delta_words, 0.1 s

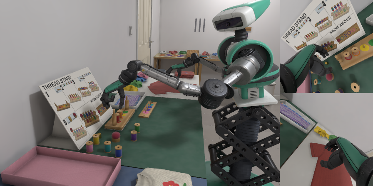R 241 383 1586, -26 96 7, -93 -27 26, 47, tips 14 16 124, 21 78 125, 4 78 125, -13 78 122, -28 80 110. L -116 361 954, 0 100 1, 97 0 -22, 44, tips 15 -17 124, 24 -76 125, 6 -77 125, -10 -40 66, -21 -39 60. Base. Camera 496, 0 30 95, 100 -1 0

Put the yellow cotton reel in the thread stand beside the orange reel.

R right 0t500500500i500500500r500501500l500500500 L left 17 down 4 near 33 ccw 3 close 1t500500500i500500500m500500500r500500500l499500499 B500500500
